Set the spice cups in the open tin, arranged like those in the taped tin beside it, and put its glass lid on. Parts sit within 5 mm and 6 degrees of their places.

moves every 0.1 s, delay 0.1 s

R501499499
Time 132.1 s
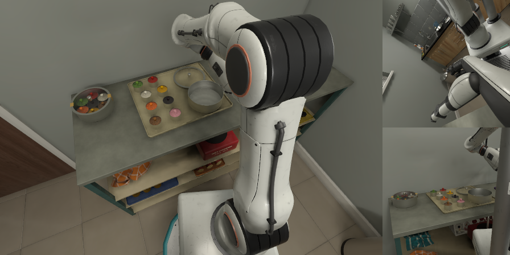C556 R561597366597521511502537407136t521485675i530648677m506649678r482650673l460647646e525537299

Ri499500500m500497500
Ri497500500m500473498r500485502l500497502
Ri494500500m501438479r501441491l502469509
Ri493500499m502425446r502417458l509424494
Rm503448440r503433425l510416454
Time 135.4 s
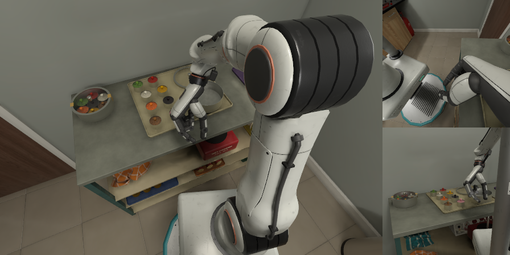C556 R501645338533580451406526480008t522545677i523585678m509562606r486557594l470555584e530534293

R476503508503517507500
R477503510503517507500i500501500
R479502512503517506500t500501500
R480501512503517505500
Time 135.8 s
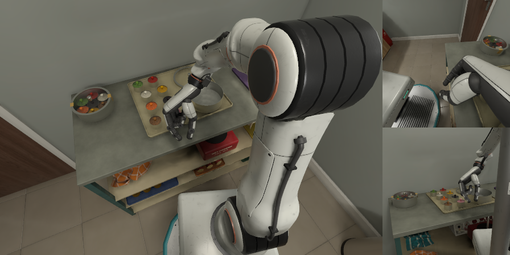C556 R491647341515584448402519502006t521547676i522585678m509562606r486557594l470555584e531534292

R481501514503517505500
R483500515503517505500
R486500516502517505500
R488499517502517505500
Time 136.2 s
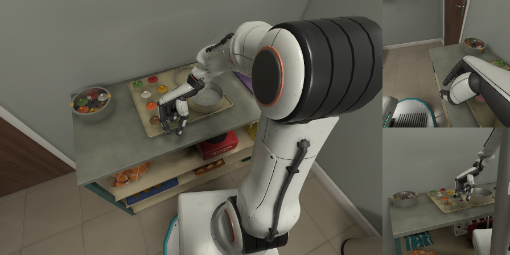C556 R480647349494586449405511531005t521547676i523585678m509562606r486557594l470555584e532533290

R489499518502517504500
R491499519502517504500
R493499520501518504500
R495499520501518504500
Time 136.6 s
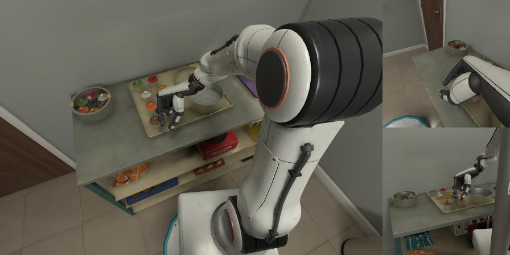C556 R475647357479586454414506551005t521547676i523585678m509562606r486557594l470555584e532533289

R497498520501517503500
R500498520501517503500
R502499520500518503500
R503500520500518502500
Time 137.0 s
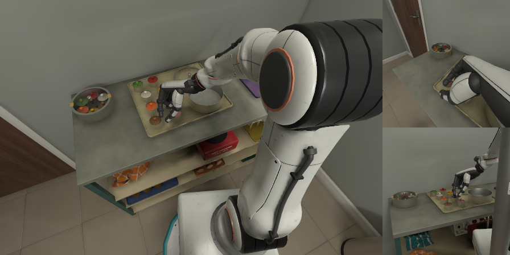C556 R472647367461584463433502574005t521547676i523585678m509562606r486557594l470555584e533532287

R505500519500517502500
R507500517500515502500
R508501516500514501500
R508501513500513501500
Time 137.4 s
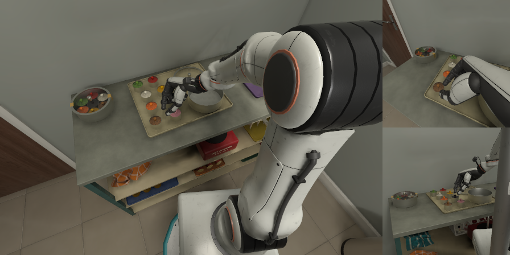C556 R474647377451583472453501588005t521547676i523585678m509562606r486557594l470555584e534532286

R507500510500511501500
R506500508500508500500
R504500505500505500500
R502500501
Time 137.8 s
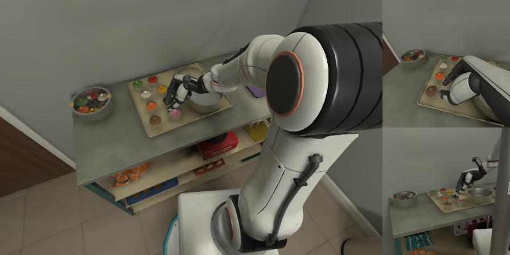C556 R476648382446582479466502594005t521547676i523585678m509562606r486557594l470555584e534532285

hold
hold
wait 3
R500498499
hold
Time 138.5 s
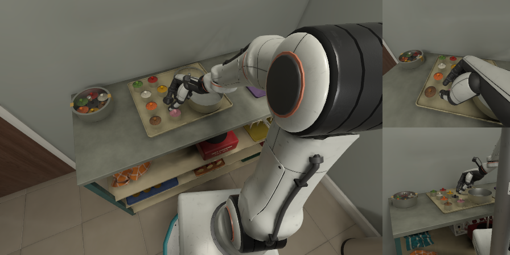C556 R476648382446582480467502594005t521547676i523585678m509562606r486557594l470555584e534532285

hold
R499501499
R490506496
R479511493
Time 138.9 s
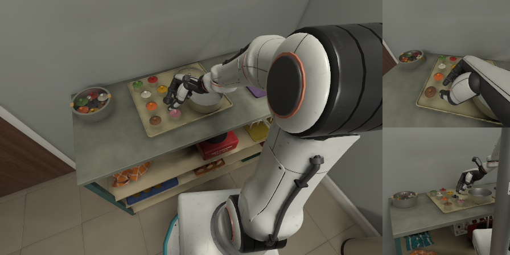C556 R476648382446582480467502594005t521547676i523585678m509562606r486557594l470555584e534532285

R470516492
R467519491
R472523492
R480525494
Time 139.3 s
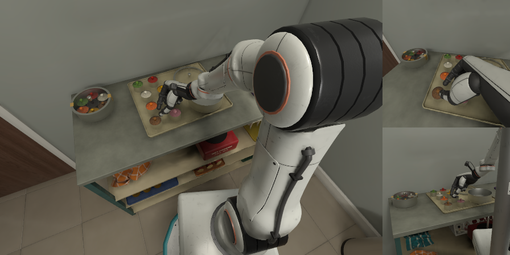C556 R464655379447582479467502594005t521547676i523585678m509562606r486557594l470555584e531533289

R489521496
R495516498
R499508499
hold
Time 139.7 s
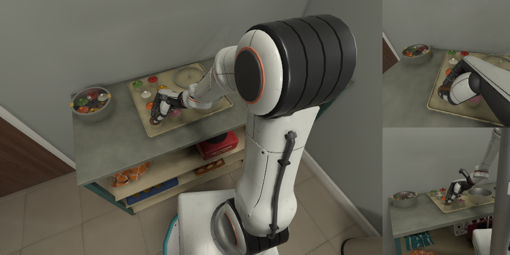C556 R458665377447582480467502594005t521547676i523585678m509562606r486557594l470555584e527535296

hold
hold
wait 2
R501500499
R501501499
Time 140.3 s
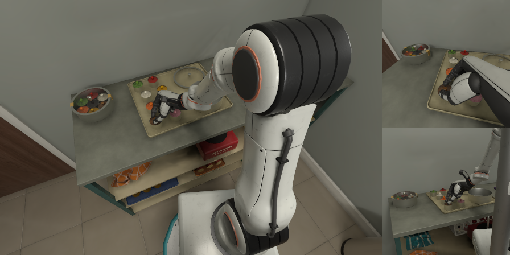C556 R458665377446582480467502594005t521547676i523585678m509562606r486557594l470555584e527535296

hold
hold
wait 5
R499500500
R499500501500501501500t500502500i500497500
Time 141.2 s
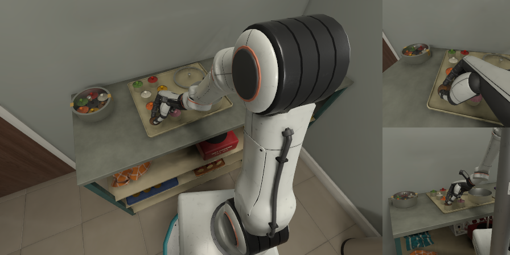C556 R458666377446582480467502594005t522547676i523585678m509562606r486557594l470555584e527535296

R499501501t500505500i500495500
Ri500495500
Rt499500500i501494500
Ri501494500
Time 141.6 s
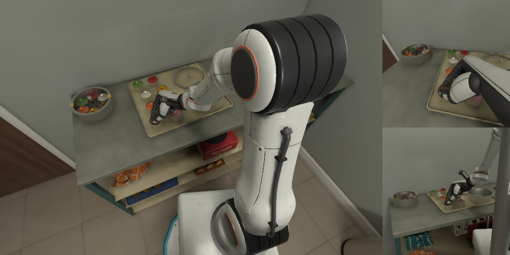C556 R457666377446582480468502595000t523550677i523581679m509561606r486557594l470555584e526536297

Rt499505498i501496498m500500499r500500499
Rt500511497i501493497m500500496r500500496l500501497
Rt500515496i501490496m500499495l501500496
Ri502489496m500500495r500500496l501501496
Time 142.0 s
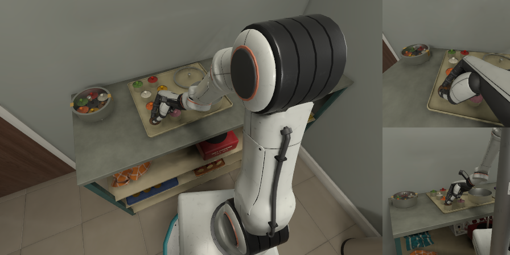C556 R457666377446582480468502595000t523551676i523579678m509562604r486557592l470555583e526536297

Ri502488496m500500495r500500496l501501496
Rm500500496r500500496
Rm500500496r500501496l500501497
Rm500500496r500501496l500501497
